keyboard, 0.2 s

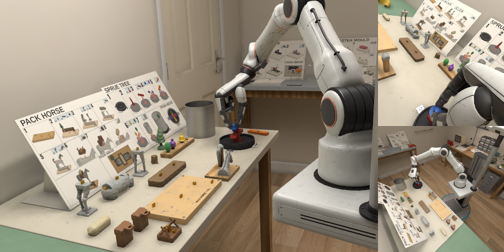R 138 420 1481, 3 97 -22, -100 2 -7, 1, tips 22 50 176, 23 81 178, 9 64 89, -14 60 80, -31 60 72. Base. Camera 1341, -2 27 96, 100 8 0

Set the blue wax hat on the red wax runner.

> j1 x1
